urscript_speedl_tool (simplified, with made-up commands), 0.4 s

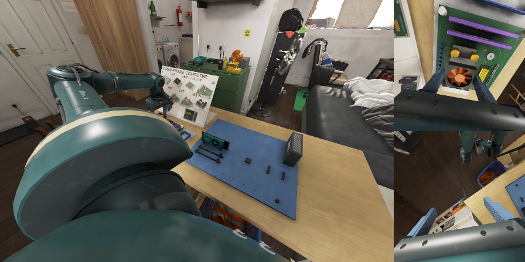R 397 202 -148, 0 100 1, -54 -1 84, 110. L -211 410 619, -14 98 11, -64 0 -77, 67. Base. Head 57 40. Camera 497, 0 64 77, 100 0 0

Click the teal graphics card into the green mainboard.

right: speedl(in_tool([0.000, 0.000, 0.000, 0.00, 0.00, 0.00]), a=5)
right: rq_move(0)
left: speedl(in_tool([0.023, -0.007, -0.073, 0.00, 0.00, 0.00]), a=5)
left: rq_move(191)
set_base([0.000, 0.000, 0.000])
set_head([0.00, 0.00])
